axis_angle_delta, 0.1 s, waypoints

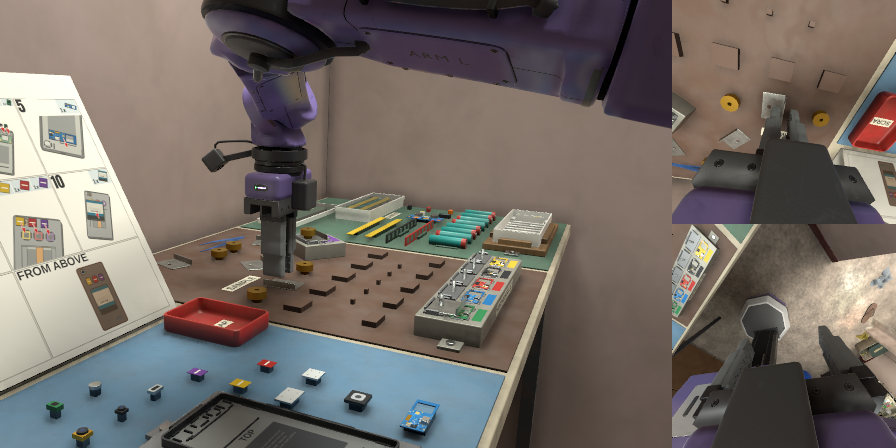R 338 -257 308, 0 0 -100, 0 -100 0, 94. L 608 254 33, 0 0 -100, -59 81 0, 13. Base. Camera -70 591 252, 83 -52 -21, -52 -85 3

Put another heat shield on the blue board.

right position: 0.0 0.0 0.0
left position: 0.1 -0.1 -0.2; rotation: 0.45 0.04 0.89 0.9
base: 0.0 0.0 0.0
